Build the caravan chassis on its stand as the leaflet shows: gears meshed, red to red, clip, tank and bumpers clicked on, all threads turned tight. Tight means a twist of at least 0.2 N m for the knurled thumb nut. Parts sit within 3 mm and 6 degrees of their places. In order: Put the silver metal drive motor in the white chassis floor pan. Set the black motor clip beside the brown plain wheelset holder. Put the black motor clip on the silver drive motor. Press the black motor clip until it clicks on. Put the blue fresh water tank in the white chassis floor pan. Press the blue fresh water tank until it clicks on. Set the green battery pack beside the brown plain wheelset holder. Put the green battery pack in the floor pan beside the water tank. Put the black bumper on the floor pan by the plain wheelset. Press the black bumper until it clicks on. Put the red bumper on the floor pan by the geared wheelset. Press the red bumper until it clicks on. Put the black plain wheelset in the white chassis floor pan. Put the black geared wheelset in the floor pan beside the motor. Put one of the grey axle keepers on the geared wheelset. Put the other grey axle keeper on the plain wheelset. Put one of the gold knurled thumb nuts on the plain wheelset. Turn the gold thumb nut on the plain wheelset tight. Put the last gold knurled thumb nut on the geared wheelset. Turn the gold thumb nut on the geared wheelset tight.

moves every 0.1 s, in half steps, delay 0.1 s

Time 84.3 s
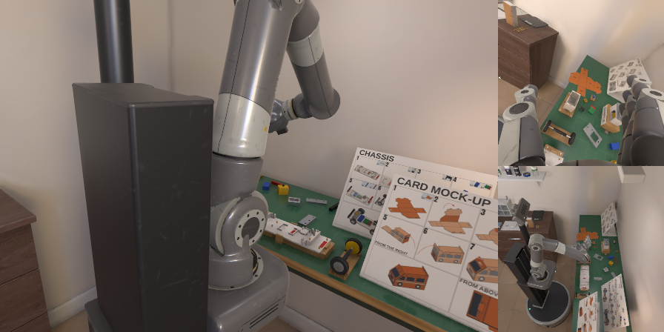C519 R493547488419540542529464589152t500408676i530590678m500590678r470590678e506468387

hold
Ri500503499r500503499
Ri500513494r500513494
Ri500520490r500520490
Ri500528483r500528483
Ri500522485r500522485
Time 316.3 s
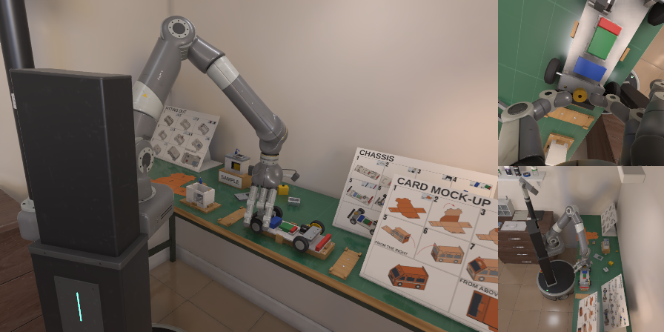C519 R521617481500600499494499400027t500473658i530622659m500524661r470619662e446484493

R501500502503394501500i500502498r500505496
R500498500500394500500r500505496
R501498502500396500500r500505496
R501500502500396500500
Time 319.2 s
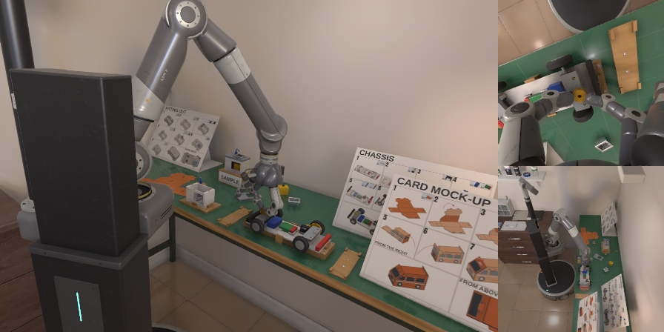C519 R521617482500600500447500585017t500477658i530623658m500517660r470623659e457475461

R499500498500522500500i500492506r500492506
R500500500500566500500t500517491i500492506m500474484r500492506
R500500500500594500500i500492506r500492506
R500500500500602500500i500492505r500492505
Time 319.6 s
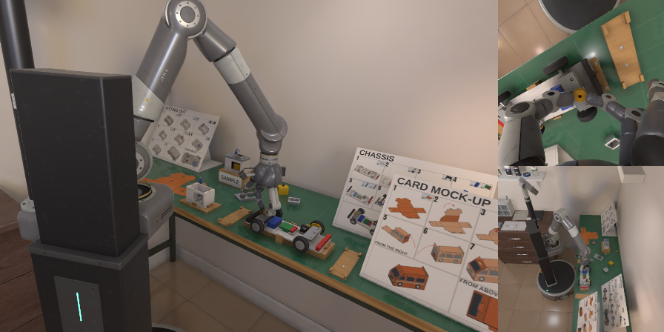C519 R521617482500600500478500598017t500477658i530614665m500517660r470614666e456475463

R500500500500602500500i500492505r500492505
R500500500500602500500i500492505r500492505
R500500500500602500500i500492504r500492505
R500500500500602500500i500492504r500492504
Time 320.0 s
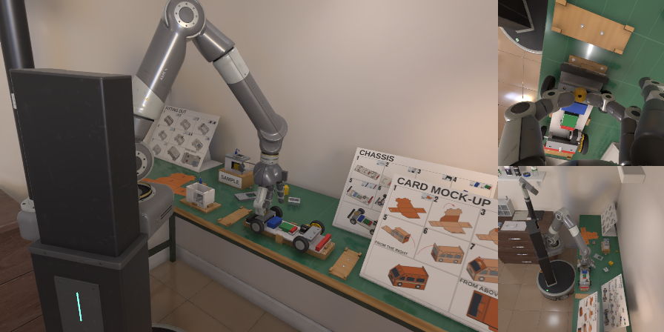C519 R521617482500600500554500584017t500477658i530605671m500518661r470604672e455476468

R500500500500602500500i500493504r500495502
R499500498500602500500
R499500498500602500500i500496502r500497501
R497500499498602501500e488508535
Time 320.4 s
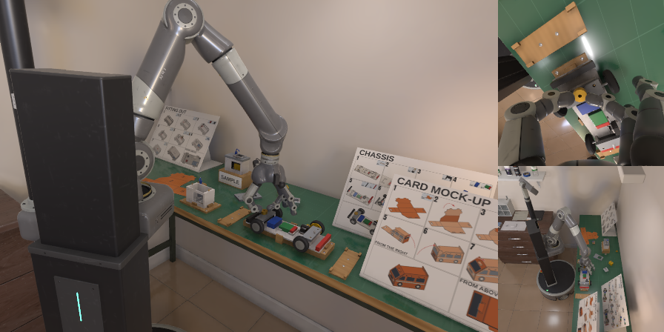C519 R521617482499600500598500520017t500478658i530597675m500518661r470598675e453476473

R498500501498602501500
R498500501499602498500
R497500499499602498500
R497500499500602500500
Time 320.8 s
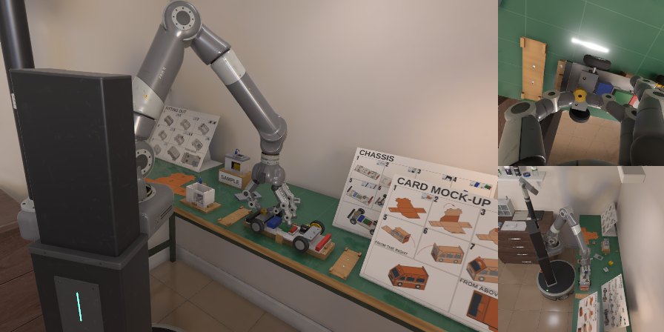C519 R521617482500600500582500443017t500478659i530595676m500518661r470595676e450478480

R498500501498602501500
R498500501498602501500
R498500501500578500500
R498500501500536500500
